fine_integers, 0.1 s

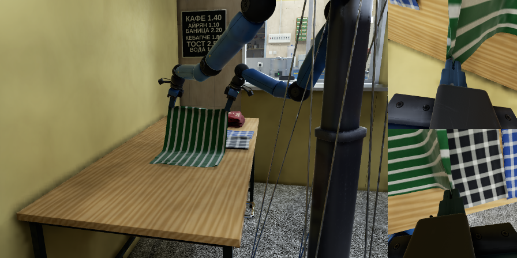R 592 -42 1043, 37 13 -92, 68 -71 18, 2. L 811 187 1058, 51 -2 -86, -58 73 -36, 2. Base. Camera -772 978 1359, 84 -49 -25, -51 -86 -2
59161,-4151,104315,28109,11849,6200,242,81057,18676,105778,-9604,24525,-2897,186,0,0,0

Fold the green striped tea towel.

59164,-4163,104309,28107,11839,6200,0,81080,18686,105833,-9594,24524,-2898,56,-1,0,-3
